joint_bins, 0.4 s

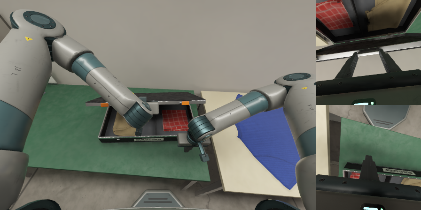R joints 82 35 -117 141 -124 78 -69, 372 -150 182, 9 1 -100, -2 100 0, 0. L joints 104 14 -125 137 36 -92 135, 559 62 337, 77 1 -64, -2 100 0, 70. Torso joints 885. Base. Head 0 49. Camera 134 -3 807, 66 0 -75, 0 -100 0

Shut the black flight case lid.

128 128 128 128 129 128 128 0 97 110 107 129 96 92 152 125 127 128 128 128 128 128
